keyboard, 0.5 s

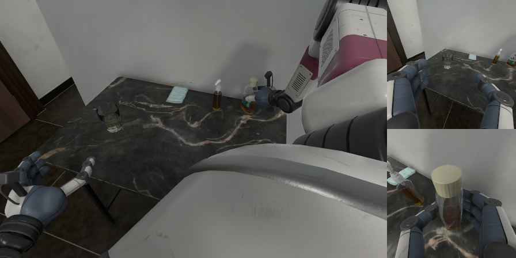R 252 529 737, -32 50 81, 93 0 37, 36, tips 0 -28 145, 23 25 147, 0 25 146, -23 25 146. L -298 391 278, -6 17 98, 100 0 6, 95, tips 0 57 145, 23 -56 147, 0 -55 147, -23 -56 147. Camera 621, 0 71 71, 100 0 0

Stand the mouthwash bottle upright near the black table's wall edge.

R> f7 z2 thumb 0 -19 5 index 0 11 2 middle 0 11 3 ring 0 10 3
